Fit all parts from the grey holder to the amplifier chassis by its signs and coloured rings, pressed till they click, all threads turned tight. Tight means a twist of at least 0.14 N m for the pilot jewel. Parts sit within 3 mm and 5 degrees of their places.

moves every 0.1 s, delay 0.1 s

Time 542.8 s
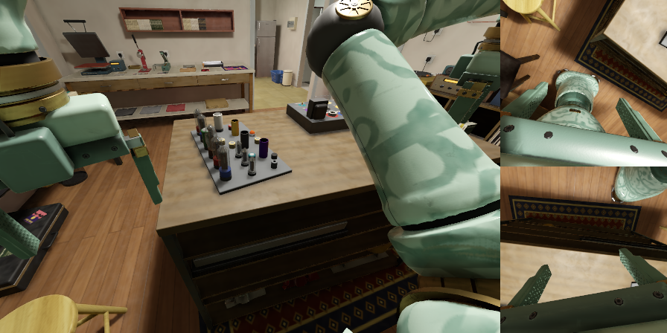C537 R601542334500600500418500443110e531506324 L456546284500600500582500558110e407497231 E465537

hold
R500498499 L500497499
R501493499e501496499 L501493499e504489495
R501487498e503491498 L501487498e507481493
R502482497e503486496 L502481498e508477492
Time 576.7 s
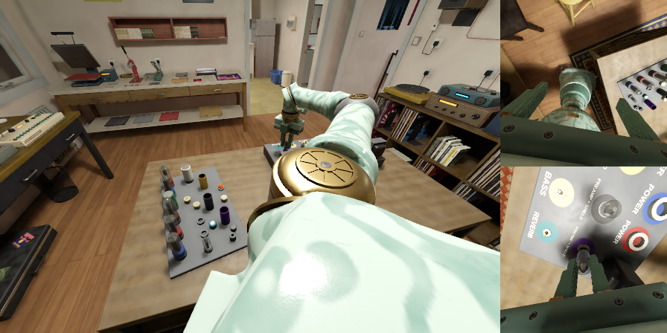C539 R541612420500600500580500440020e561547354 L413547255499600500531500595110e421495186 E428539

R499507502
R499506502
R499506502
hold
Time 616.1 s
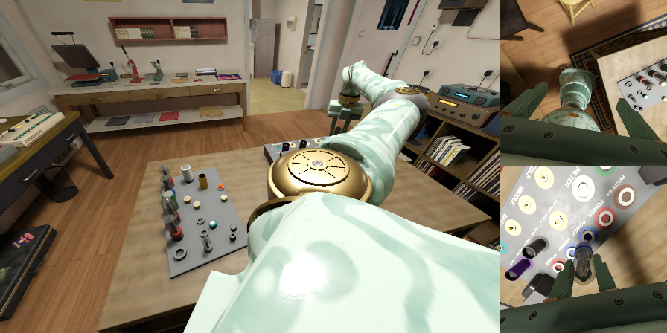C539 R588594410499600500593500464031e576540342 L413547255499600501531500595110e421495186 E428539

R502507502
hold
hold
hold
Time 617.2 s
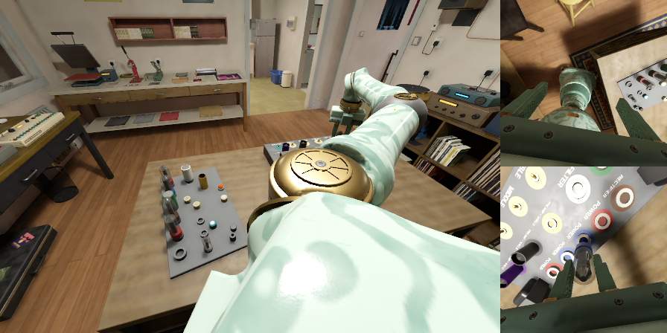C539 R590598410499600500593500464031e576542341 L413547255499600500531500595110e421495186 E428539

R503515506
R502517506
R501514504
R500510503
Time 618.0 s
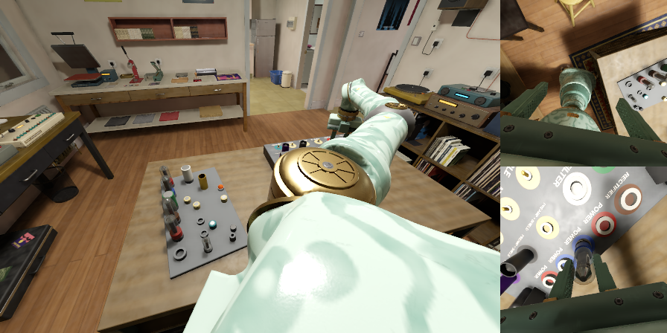C539 R591606411499600500593500464031e574548343 L413547255499600500531500595110e421495186 E428539

hold
hold
R500506502
R500511502
R500513503
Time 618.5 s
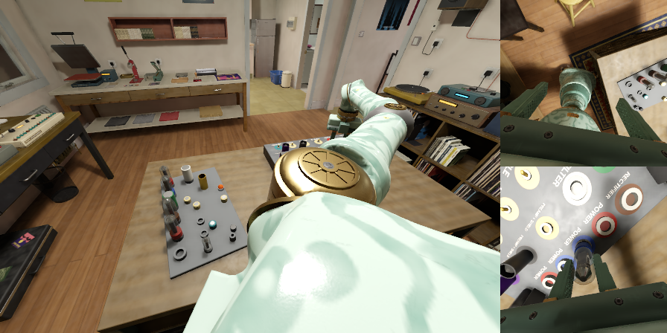C539 R591608411499600500593500464031e574549343 L413547255499600501531500595110e421495186 E428539

R500513503
R500514503
hold
hold
R500510503
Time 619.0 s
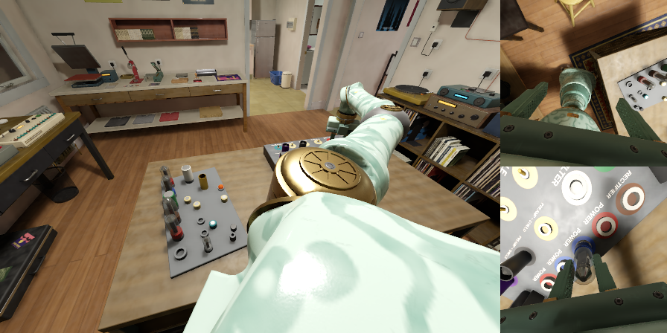C539 R591608412500600500593500464031e574549345 L413547255499600501531499595110e421495187 E428539

R500505503
R500502502
R500500502500500500500
hold
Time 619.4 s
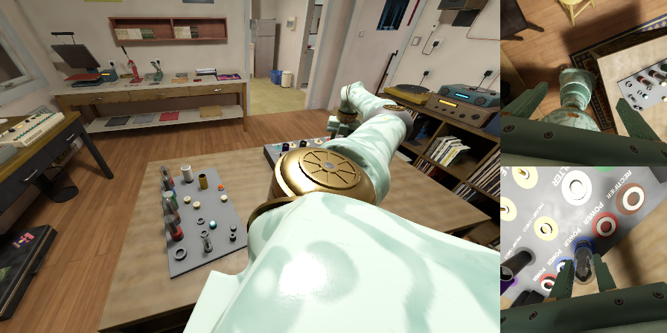C539 R591608411500600500593500464031e574549343 L413547255499600500531500595110e421495186 E428539

hold
R500500502500500500514
hold
hold
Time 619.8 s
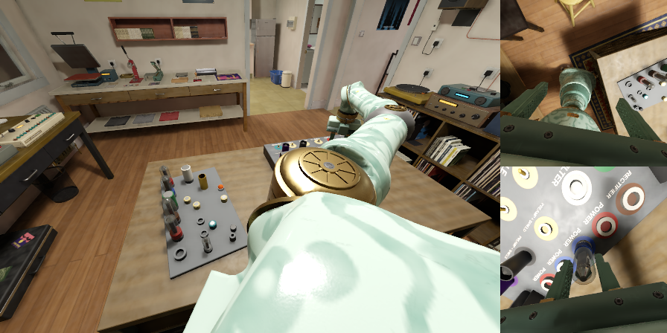C539 R591608411500600500593500464045e575549343 L413547255499600500531500595110e421495186 E428539

R500501503
R500500503
R500491503
R499480502
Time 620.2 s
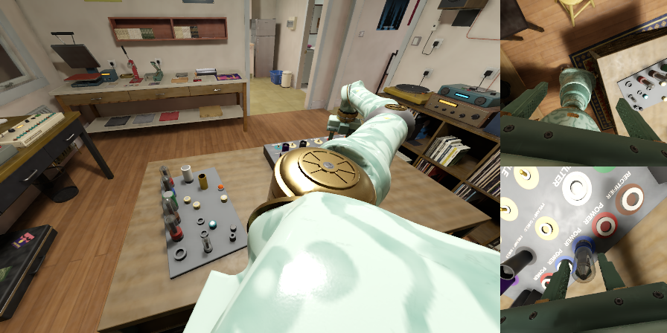C539 R591607411500600500593500464045e575548343 L413547255499600500531500595110e421495186 E428539

R497467501
R494459500e508477491
R486462499e508479490
R476471497e510482487
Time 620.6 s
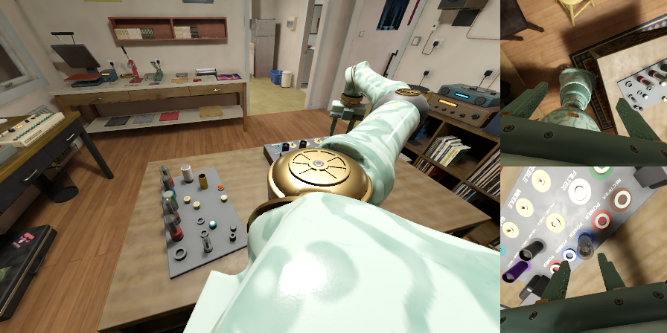C539 R589591410500600500593500464045e576540342 L413547255499600500531500595110e421495186 E428539

R463485493e514491483
R454498490e514500484
R450503489e510503489
R448504489e506505494
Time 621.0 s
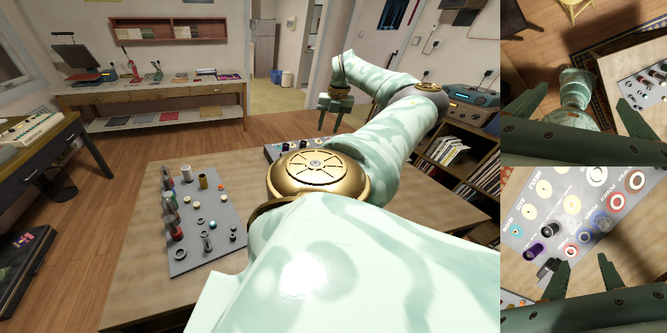C539 R569585406500600501593500464045e579537337 L413547255499600500531500595110e421495186 E428539

R448505489e504506496
R448505489499501501500e501505499
R448504489e498506503
R447504489e496507505
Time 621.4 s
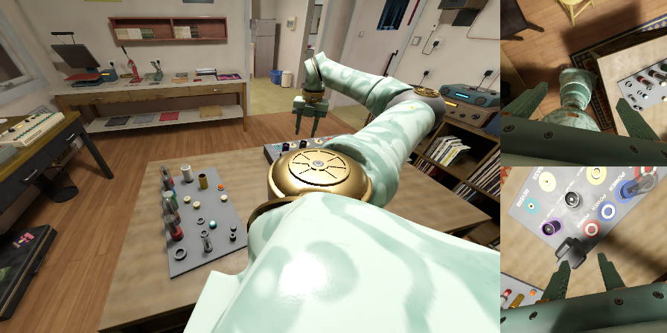C539 R547586400500600500593500463045e578540339 L413547255499600500531500595110e421495186 E428539

R447504489e493506508
R448504489e490507511
R449504489
R449504489500500500503
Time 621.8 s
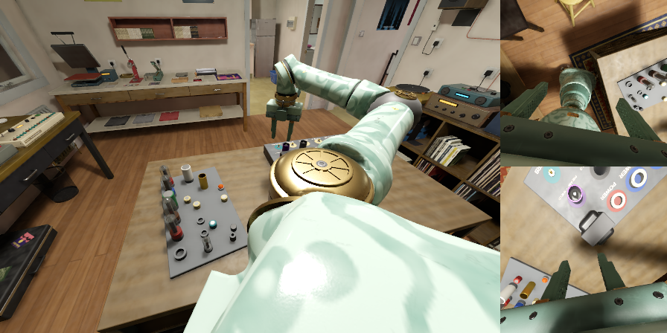C539 R527587395500600500593500463045e574542343 L413547255499600500531500595110e421495186 E428539

R448504489
R448504489
R449504489e477506517
R449504489e472505518
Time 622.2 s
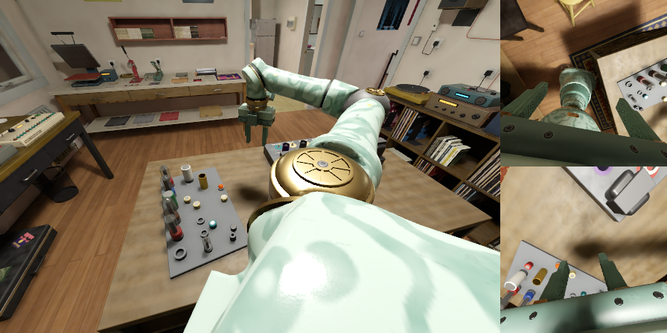C539 R501588389500600500593500463048e561544354 L413547255499600500531500595110e421495186 E428539

R449504489e471502517
R449505489500501501500
R449505489
R449505488
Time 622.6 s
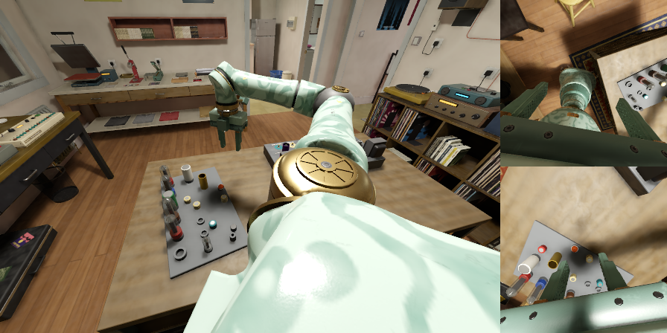C539 R479590384500600500593500462048e546544362 L413547255499600500531500595110e421495186 E428539

R449506489
R448507489
R448507489
R449507489
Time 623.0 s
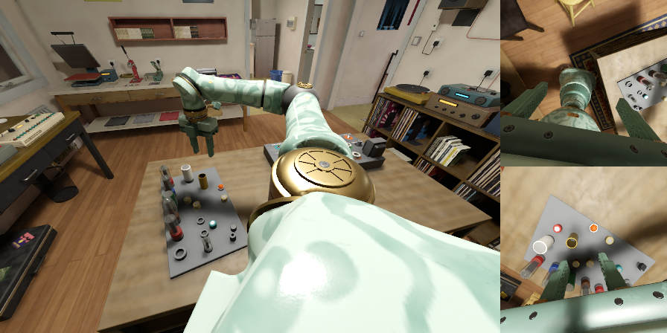C539 R459592379500600500592500462048e531544366 L413547255499600500531500595110e421495186 E428539

R450509489
R450511489e455499498
R452513490
R457515491
